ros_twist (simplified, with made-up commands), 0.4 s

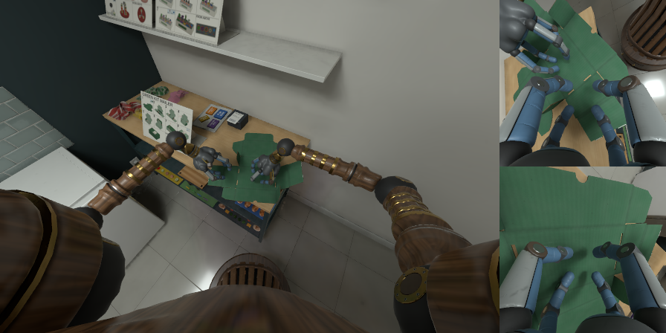R 617 1 32, -2 40 -91, 69 67 28, 58, tips 0 -39 178, 40 0 179, 0 40 179, -39 0 179. L 585 191 114, 4 -60 -80, -100 -4 -1, 60, tips 0 40 179, 39 0 179, 0 -40 179, -39 0 179. Base. Head 5 55. Camera 105 7 858, 57 5 -82, 9 -100 0

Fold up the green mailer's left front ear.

right_twist: {linear: {x: 0.000, y: 0.000, z: 0.000}, angular: {x: 0.00, y: 0.00, z: 0.00}}
right_gripper: {position: 0.072}
right_thumb: {thumb_x: 0.000, thumb_y: 0.000, thumb_z: 0.002}
right_index: {index_x: 0.000, index_y: 0.000, index_z: 0.000}
right_middle: {middle_x: 0.000, middle_y: 0.000, middle_z: 0.000}
right_ring: {ring_x: -0.003, ring_y: 0.000, ring_z: 0.000}
left_twist: {linear: {x: -0.177, y: 0.026, z: -0.102}, angular: {x: -0.24, y: -0.01, z: 0.01}}
left_gripper: {position: 0.060}
left_thumb: {thumb_x: 0.000, thumb_y: 0.000, thumb_z: 0.000}
left_index: {index_x: 0.000, index_y: 0.000, index_z: 0.000}
left_middle: {middle_x: 0.000, middle_y: 0.000, middle_z: 0.000}
left_ring: {ring_x: 0.000, ring_y: 0.000, ring_z: 0.000}
cmd_vel: {linear: {x: 0.000, y: 0.000}, angular: {z: 0.000}}
head: {pan: 0.00, tilt: 0.00}
